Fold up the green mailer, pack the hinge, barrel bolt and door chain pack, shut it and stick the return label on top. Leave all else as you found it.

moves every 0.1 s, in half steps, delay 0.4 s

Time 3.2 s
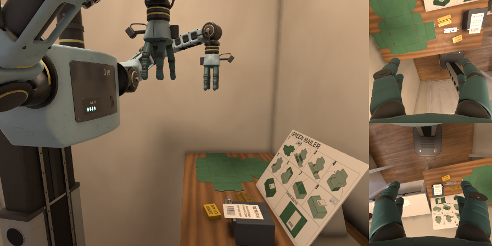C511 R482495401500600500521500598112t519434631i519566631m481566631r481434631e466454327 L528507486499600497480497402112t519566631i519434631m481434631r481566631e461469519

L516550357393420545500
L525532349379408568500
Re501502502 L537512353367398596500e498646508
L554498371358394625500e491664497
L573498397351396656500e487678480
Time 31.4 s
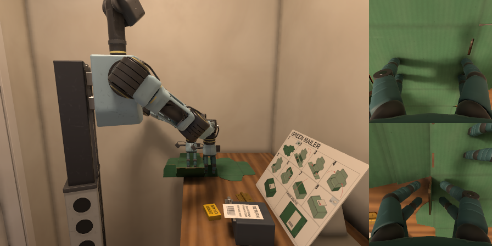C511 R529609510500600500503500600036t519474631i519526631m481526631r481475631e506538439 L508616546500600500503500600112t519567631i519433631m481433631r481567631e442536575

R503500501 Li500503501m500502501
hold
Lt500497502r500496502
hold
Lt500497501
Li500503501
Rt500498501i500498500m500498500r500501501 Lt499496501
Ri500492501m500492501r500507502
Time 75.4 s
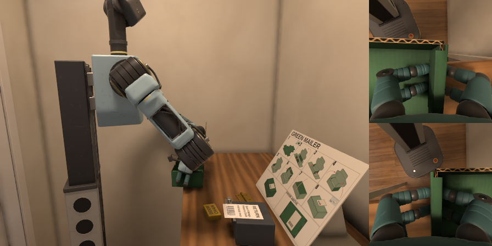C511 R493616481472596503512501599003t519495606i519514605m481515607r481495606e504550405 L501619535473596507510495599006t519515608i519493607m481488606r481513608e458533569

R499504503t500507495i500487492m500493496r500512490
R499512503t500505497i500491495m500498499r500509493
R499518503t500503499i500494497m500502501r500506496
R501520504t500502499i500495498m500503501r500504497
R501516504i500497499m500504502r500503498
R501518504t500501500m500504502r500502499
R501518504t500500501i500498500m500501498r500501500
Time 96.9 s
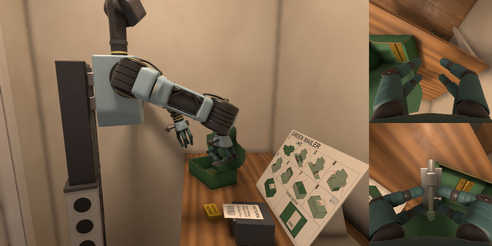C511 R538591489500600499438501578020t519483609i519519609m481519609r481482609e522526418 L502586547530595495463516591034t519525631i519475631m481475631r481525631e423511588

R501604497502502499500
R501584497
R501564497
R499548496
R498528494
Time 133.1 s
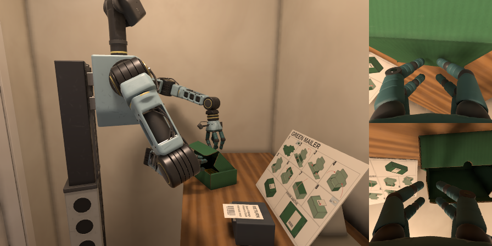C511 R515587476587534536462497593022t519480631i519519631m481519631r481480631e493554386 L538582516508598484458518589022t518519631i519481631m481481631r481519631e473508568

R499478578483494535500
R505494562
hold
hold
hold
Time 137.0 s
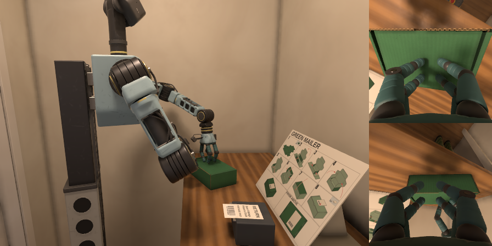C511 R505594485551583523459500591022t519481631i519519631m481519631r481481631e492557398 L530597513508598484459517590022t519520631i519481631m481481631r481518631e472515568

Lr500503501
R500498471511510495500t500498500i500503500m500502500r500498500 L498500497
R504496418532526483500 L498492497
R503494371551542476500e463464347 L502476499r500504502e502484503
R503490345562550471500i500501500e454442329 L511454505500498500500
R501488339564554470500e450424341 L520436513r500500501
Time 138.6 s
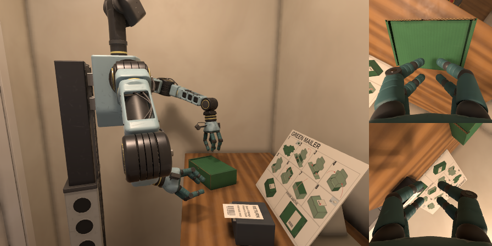C511 R511592425593531517516420559026t519479631i519521631m481521631r481479631e477536353 L535583516507598484459518589022t518519631i519481631m481481631r481519631e472508569

R518516452543534493500 L497500499
hold
hold
hold
hold
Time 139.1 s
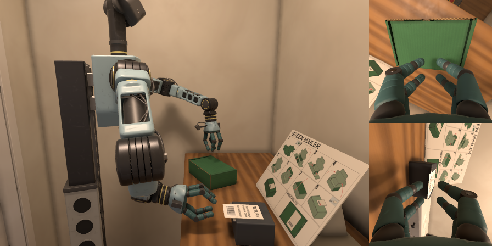C511 R519598408597521492521402501026t519479631i519521631m481521631r481479631e475538354 L535583516507598484459518589022t518519631i519481631m481481631r481519631e472508569

hold
hold
R497500502
hold
hold
R498498501
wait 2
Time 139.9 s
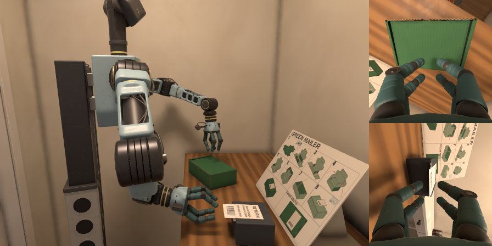C511 R519598407597521490521402498026t519479631i519521631m481521631r481479631e474539355 L535583516507598484459518589022t518519631i519481631m481481631r481519631e472508569

R521506498501500497500t500505500i500496500m500494500r500505500 L501498497499504498500
R540514500500500493500 L501500494496508498500
R549516499t500505500i500496500r500505500 L503500491493510497500
R544510497t500505500i500496500m500494500r500505500 L502500489493512497500
R528504498t500505500i500496500m500494500r500505500 L504498488493512497500
R513502498t500505500i500496500m500494500r500505500 L502498489493512497500
R504500499t500505500i500496500m500494500r500505500 L502500489493510497500
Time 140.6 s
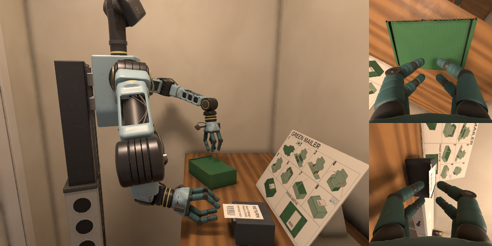C511 R522599407598519490519402498021t519482631i519519631m481517631r481482631e475540355 L535583515508598483460518590022t518519631i519481631m481481631r481519631e472508569

Rt500505500i500496500m500494500r500505500 L502500489495510496500
R496492501t500505500i500496500m500494500r500505500 L503500491495510496500
R489486502t500505500i500496500m500499499r500505500 L503500491495510496500
R482474502i500496500m500500499r500505500 L503500491493512497500
R476464504499500503500i500496500r500501499 L502498489493512497500
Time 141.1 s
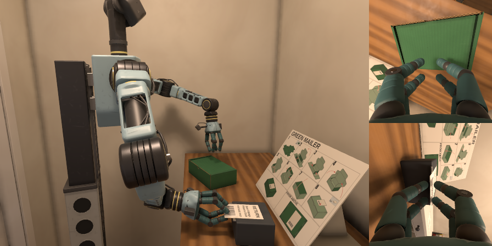C511 R528601407598518490518402498007t519490631i519513631m481509631r481489631e476540356 L536583513508597477469524592022t518519631i519481631m481481631r481519631e472510569

R473456506501500504500t500501499i500498500 L502498489493512497500
R474454515501496504500t500506497i500492497m500490496r500509496e508478487 L502500489493510497500
R483458550501488504500t500512494i500484492m500481491r500518491 L503500491493510497500
R495464590499476506500t500516491i500478487m500476486r500524486 L503500491493510497500
R503470625499468506500 L503500491495512496500
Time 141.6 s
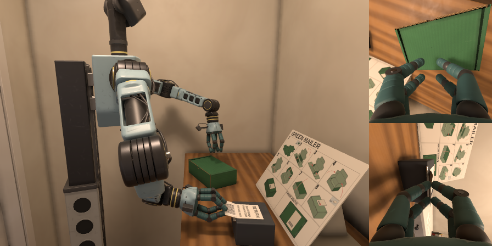C511 R526596407598519490519402498000t519495631i519508631m481508631r481493631e476537354 L537583510508596473478528593022t518519631i519481631m481481631r481519631e473511568

R509474640499464506500t500514492 L502500489494512494500
R511474646499462503500 L502500489492510496500
R511476646501460504500t500511494i500483490m500481489r500519489e525540548 L502500489493510497500
R510476649501460504500t500504498i500493496m500491496r500509496e530538552 L503500491493510497500
R509478648499462506500t500500499i500499499m500497499r500503499e533538560 L503500491493512497500
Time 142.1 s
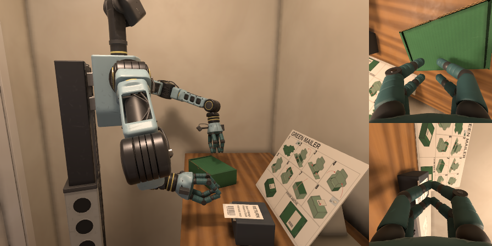C511 R523589420597523500523403500000t519497630i519507630m481505630r481495630e478538355 L538584508507595468485533593022t518519631i519481631m481481631r481519631e473512567

R502484648499466506500i500499499m500498499r500502499e526546572 L505498489493512497500
R495492648499472506500t500500499e519552586 L504498488495512496500
R481502649498482508500m500497498r500503498e509558607 L502498489495510496500
R473510647498490508500t500501500e498558624 L502500489493510497500
R464516649497494509500e490554636 L502500489493510497500
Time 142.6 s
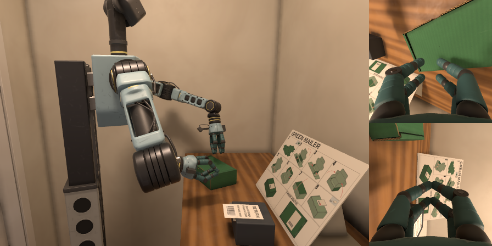C511 R526584452593526526525404507000t519496630i519508630m481506631r481494631e482547365 L539584506507593463494538592022t518519631i519481631m481481631r481519631e473514566

R463520640497496509500e483542634 L502500489493510497500
R471514598e486526595 L502500492496508498500
R484506552t500502499
Ri500497499
hold
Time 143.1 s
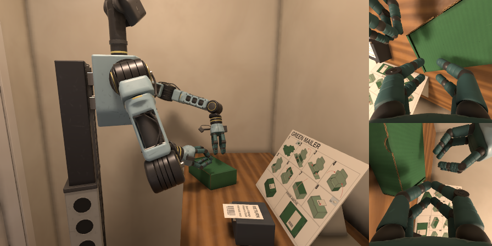C511 R523585484588531537529405512000t519495630i519509630m481507631r481494630e484559388 L541584503505591458502542591022t518519631i519481631m481481631r481519631e474515565

hold
hold
hold
R510492450501500497500
R524486398501500494500t500497501i500501500m500502500r500498500 L497498499
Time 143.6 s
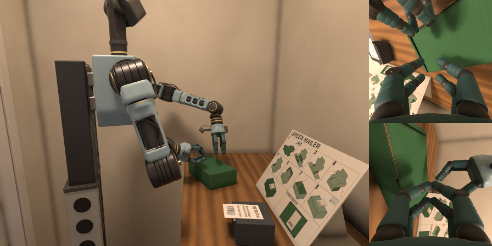C511 R519587496586534537531406513000t519495630i519509630m481507630r481494630e482562401 L541584502505590456505543590022t518519631i519481631m481481631r481519631e474516564

R532480359504502492500t500489501i500508500m500510500r500489500e520454367
R531480348505504489500t500484501i500513501m500516501r500484501e518440364
R520486350503510491500t500486501e505438377
R507494351502516492500t500492500m500509500e491440393
R488504352502526492500m500503500e478448412
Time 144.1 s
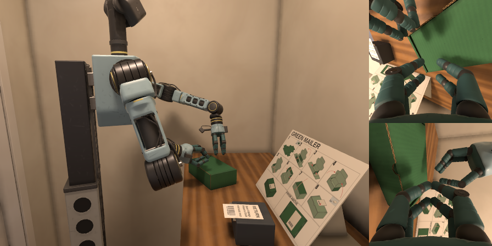C511 R522585484587532538530405513002t519492631i519510630m481509631r481491630e483559387 L541584503505590456505543590022t518519631i519481631m481481631r481519631e474516564

R474512352502534492500i500501500r500499500e470456429
R467518352502538492500
R464520351500540493500
R464522351500540493500r500501500
R463522354500540493500m500499500
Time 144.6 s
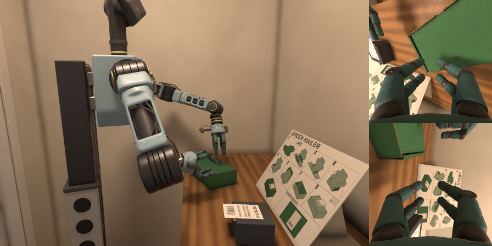C511 R524584451592527527526404508027t519479631i519521631m481522631r481478631e482546364 L541584502505590456505543590022t518519631i519481631m481481631r481519631e474516564

R470528364500538493500
R483536380500534493500
R509552415502524492500
R532562450500514493500e505520516
R545554477500508493500
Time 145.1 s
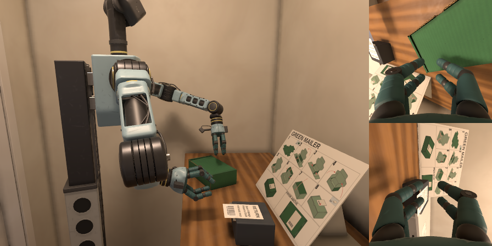C511 R517588422597523503523403501027t519478631i519521631m481522631r481478631e476540356 L541584502505590456505543590022t518519631i519481631m481481631r481519631e474516564

R548536490
R546516493
R541506497
R527502497
hold
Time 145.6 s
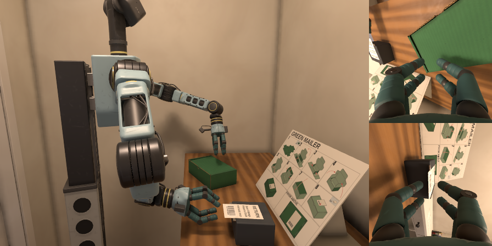C511 R523600407598517490517401498027t519478631i519521631m481521631r481479631e475540356 L541584502505590457505543590022t518519631i519481631m481481631r481519631e474516564

hold
R498498501
hold
hold
R500498500t500505500i500495500m500495500r500506500
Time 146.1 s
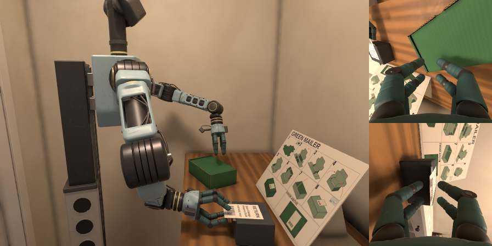C511 R529601407598517490517402498027t519478631i519521631m481521631r481479631e477540356 L541584502505590457505543590022t518519631i519481631m481481631r481519631e474516564

R502498499
Rt500505500i500495500m500495500r500506500
Rt500505500i500495500m500495500r500506500
Rt500505500i500495500m500495500r500506500
Rt500505500i500495500m500495500r500506500
Rt500505500i500495500m500495500r500506500
Rt500505500i500495500m500495500r500506500
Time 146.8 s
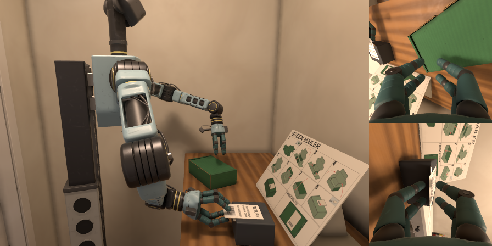C511 R529601407598517490517402498017t519484631i519517631m481517631r481484631e477540356 L541584502505590457505543590022t518519631i519481631m481481631r481519631e474516564

Rt500505500i500495500m500495500r500506500
Rt500505500i500495500m500495500
Rt500501499i500499499m500499499r500502499
Rt500505497i500491495m500490495r500510494
R498498501t500513493i500479488m500479488r500521487
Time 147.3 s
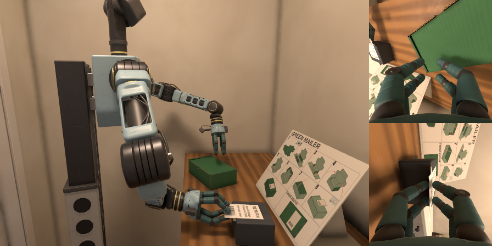C511 R529601407598517490517402498002t519491631i519510631m481510631r481493631e477540356 L541584502505590457505543590022t518519631i519481631m481481631r481519631e474516564

Rt500519489i500471481m500470481r500530480
R492494503m500471481r500528481
R487488502
R481480503
R473468503499500503500
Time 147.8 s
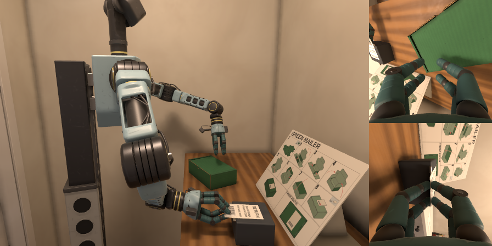C511 R529601407598517490517402498000t519494630i519507630m481507631r481496630e477540356 L541584502505590457505543590022t518519631i519481631m481481631r481519631e474516564

R472458504501500504500
R471452503501500504500
R475460502501500504500
R484474501
hold
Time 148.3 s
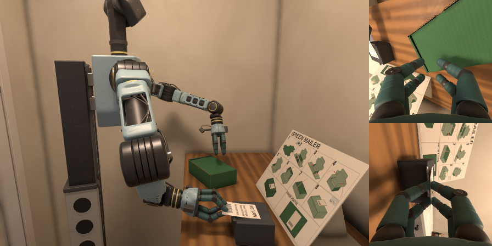C511 R526597407598519490518402498000t519495629i519506630m481506630r481496630e477537354 L541584502505590457505543590022t518519631i519481631m481481631r481519631e474516564

hold
hold
hold
R491482516
R485464536500496500500
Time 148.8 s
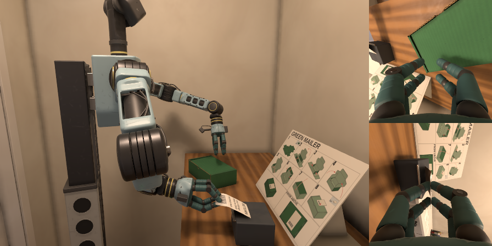C511 R523591408597521490521402497000t519495629i519506630m481506630r481496630e477534352 L541584502505590457505543590022t518519631i519481631m481481631r481519631e474516564

R491460573498486501500
R499468604499476503500e511526524
R510478628499468503500e518536534
R514482637499462506500
R516486640499460506500
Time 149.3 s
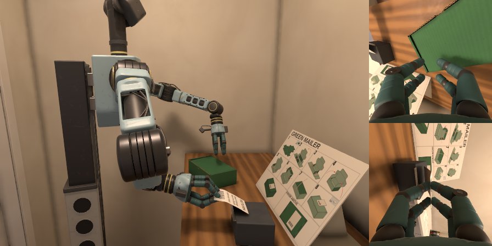C511 R521587413597522492522402498000t519495629i519506630m481506630r481496630e476535353 L541584502505590457505543590022t518519631i519481631m481481631r481519631e474516564

R516486640499460506500
R515488641501460504500
R512488641501462504500e531538558
R505494641499466506500e530544571
R496500642497474507500e523548586
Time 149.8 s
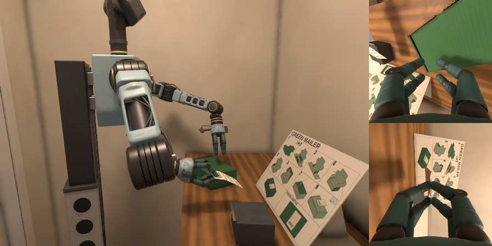C511 R524583442595525516525403505000t519495629i519506630m481506630r481496630e480544361 L541584502505590457505543590022t518519631i519481631m481481631r481519631e474516564

R484508643498482508500e509556604
R474514642497490509500e498556621
R467518642497494509500e491550631
R466518633497498509500e485538630
R474512594
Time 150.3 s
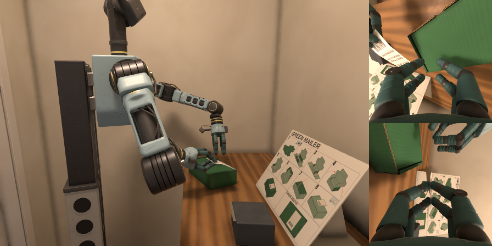C511 R525582472589529536527404511000t519495629i519506630m481506630r481496630e484554378 L541584502505590457505543590022t518519631i519481631m481481631r481519631e474516564

hold
hold
hold
R499500498t500516491m500472481
hold
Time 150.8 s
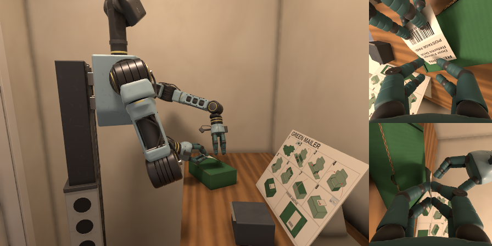C511 R520585496587534536531406513000t519495629i519506630m481506630r481496630e482562399 L541584503505590456505543590022t518519631i519481631m481481631r481519631e474516564

R500508500499498503500 L500500500
R503522501498498504500 L500504500500498500500
R507534500497498507500 L499508498
R507542500497498507500 L499510498
R506536501497498507500 L497526499500498500500
